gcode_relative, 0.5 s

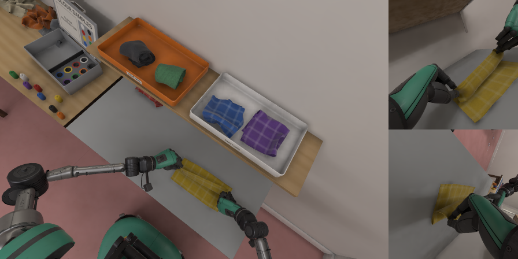R 549 -141 61, 74 23 -63, -55 74 -38, 0, tips 15 40 125, 17 51 125, 6 45 63, -10 43 56, -22 42 51. L 523 99 58, 29 -45 -85, -83 32 -45, 0, tips 15 -39 125, 17 -52 126, 6 -45 63, -10 -43 56, -22 -42 51. Base. Camera 322 3 978, 38 15 -91, 58 -81 11

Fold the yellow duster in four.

T1 G91 G1 X-9.1 Y-0.6 Z-6.9 A-0.2 B0.7 C0.4 S0.0
T2 G91 G1 X-9.2 Y-1.1 Z-7.0 A-0.2 B-1.1 C0.1 S0.5
